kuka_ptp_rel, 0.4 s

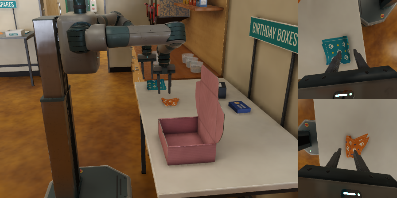R joints 93 3 -113 100 88 -67 10, 503 83 876, 1 -1 -100, 100 -5 1, 50. L joints 97 73 -121 127 76 -68 -38, 432 402 874, 2 -1 -100, -100 7 -2, 50. Torso joints 743. Base. Camera 254 -1580 1474, 9 93 -36, 100 -10 -1

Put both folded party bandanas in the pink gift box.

R: PTP_REL {A1 0.01, A2 -0.04, A3 0.01, A4 0.01, A5 -0.01, A6 -0.02, A7 0.06}
L: PTP_REL {A1 -0.07, A2 0.08, A3 0.08, A4 0.02, A5 -0.02, A6 -0.01, A7 -0.05}
